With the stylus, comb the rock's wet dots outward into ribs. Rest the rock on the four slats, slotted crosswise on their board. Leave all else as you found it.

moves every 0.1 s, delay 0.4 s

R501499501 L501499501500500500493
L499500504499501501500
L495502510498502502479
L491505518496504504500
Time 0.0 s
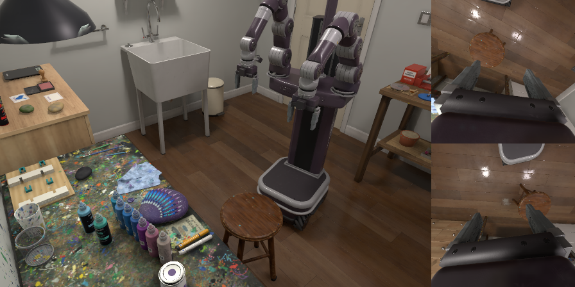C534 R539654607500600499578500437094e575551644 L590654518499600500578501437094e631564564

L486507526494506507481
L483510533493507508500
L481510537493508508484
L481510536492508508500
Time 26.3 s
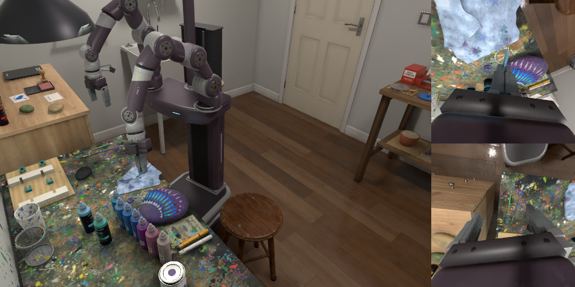C534 R364653568500600500581500441094e403550603 L427685479512593467595480477006e450574523

L470507539508518499500
L470507540508518500500
L470506540508518500500
L470506540508518501500
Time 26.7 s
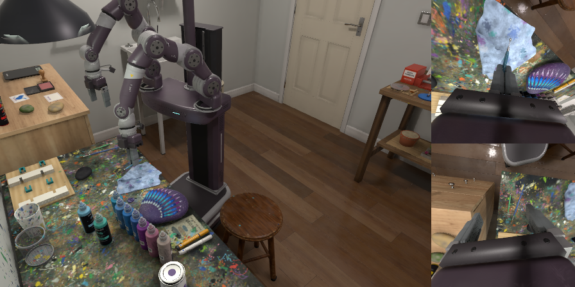C534 R364653568500600500581500441094e403550603 L416688494508596474587480454006e443574529

L470506539507518501500
L470506539507519502500
L470506539507519502500
L470507539507518502500
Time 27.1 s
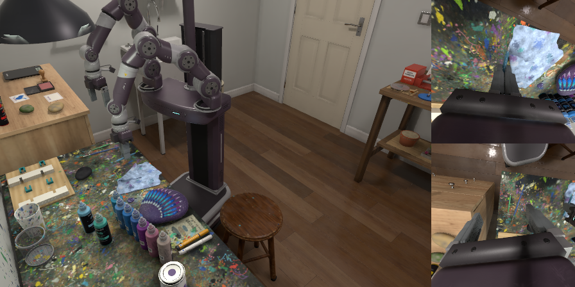C534 R364653568500600500581500441094e403550603 L403691510504598483571485431006e436577536

L472509537506517503500
L481517526504512503500
L491525513502506502500
L498523504
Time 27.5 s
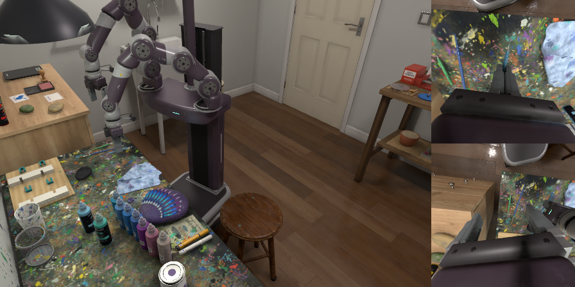C534 R364653568500600500581500441094e403550603 L388694529499600493547494412006e430581543

L500516500501501501500
L501508500
hold
hold
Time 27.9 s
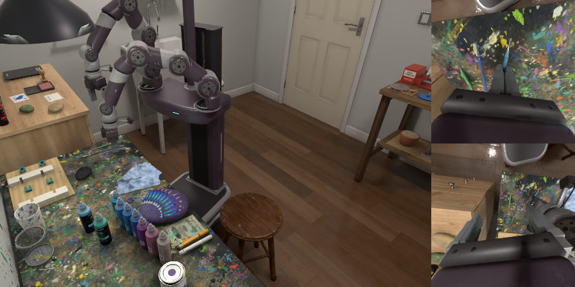C534 R364653568500600499581500441094e403550603 L381701538496600498533499406006e424589547

hold
L501500500500500500518
hold
hold
hold
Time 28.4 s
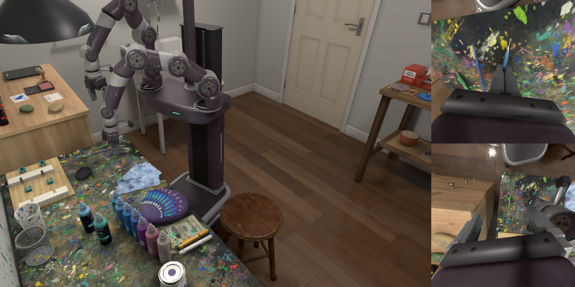C534 R364653568500600499581500441094e402550603 L380705538495600499532500405006e422592547

L501495501
L501486501
L501475498500500501500
L502465495502500503500
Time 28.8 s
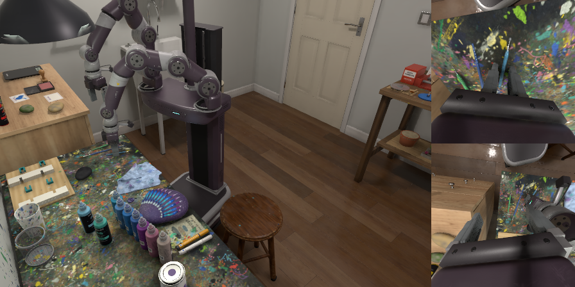C534 R364653568500600500581500441094e402550603 L380705538496600499532500405023e422592546

L504463489504500507500
L507467480507501512500
L509471474509501515503
L509473472510501515500
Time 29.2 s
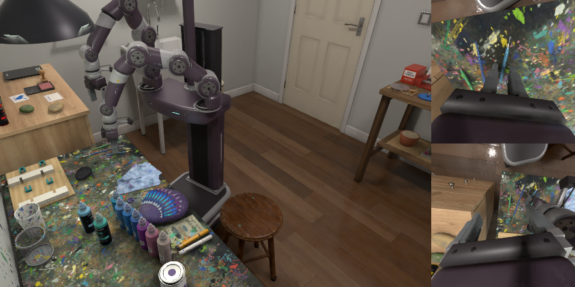C534 R364653568500600499581500441094e403550603 L380700538495600499532500405024e425588547

L508473472509501515500
L508473472509501516500e527488476
L509473473509502517500e526490478
L508472473509502517500e524494477
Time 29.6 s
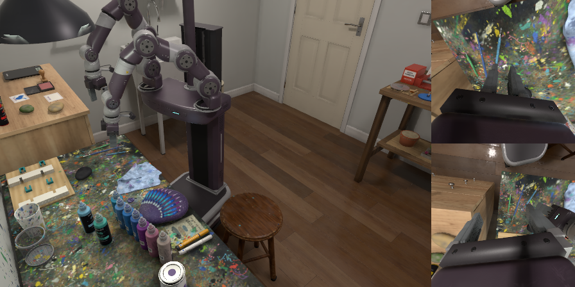C534 R364653568500600499581500441094e402550603 L383686530479597508530514406026e436576540

L507475476508501515503
L506480481506501512500
L504487488504501508500
hold
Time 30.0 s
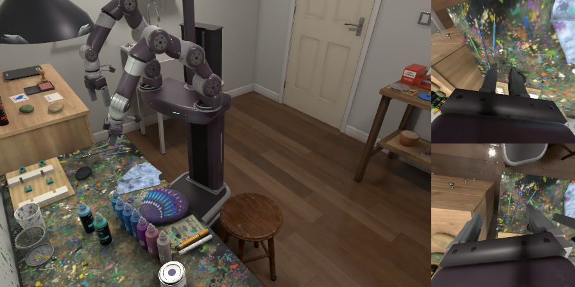C534 R364653568500600499581500441094e402550603 L386674518457588520523533408027e448570530

hold
hold
hold
hold
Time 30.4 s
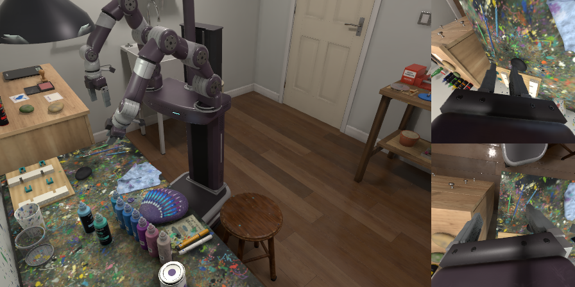C534 R364653567500600499581500441094e403550603 L389666509443577528515543411030e455569524

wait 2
B501500501
B509504511
B523511527
B535517541
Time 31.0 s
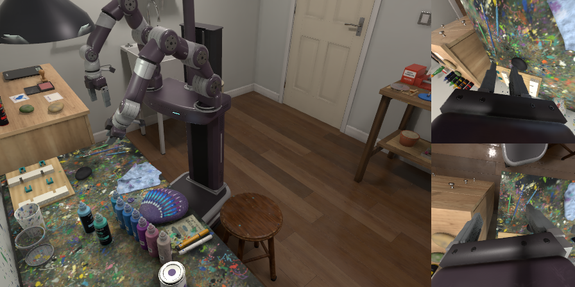C534 R364653568500600500581500441094e403550603 L389666509442576529515545412030e455570523

B539518546
B535516542
B522511527
B510504510
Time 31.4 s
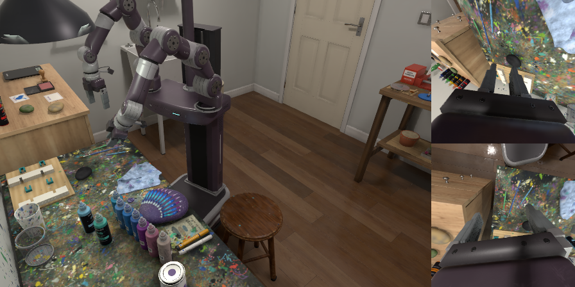C534 R365653557500600499584500446094e402550596 L392665500441576525519544412030e457570518

B510500498
B520499492
B533499488
B544498486
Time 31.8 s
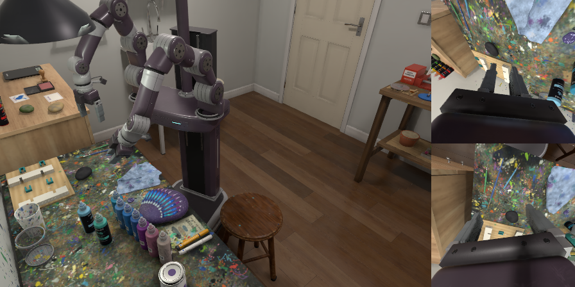C534 R368653531500600500589500455094e400550574 L401666477438576520528545415030e464569503

B553498483
B559498481
B563498479
B564497479
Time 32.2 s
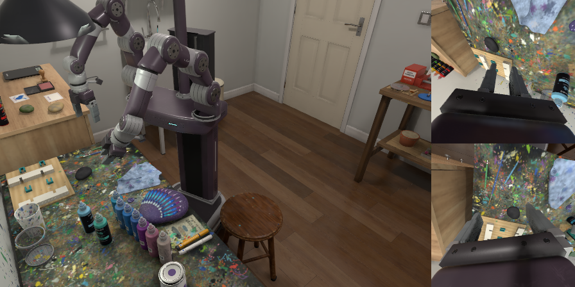C534 R362653527500600499588500452094e396550568 L393665472439576521526544414030e458570496

B564497479
B561498480
B555498482
B548498484
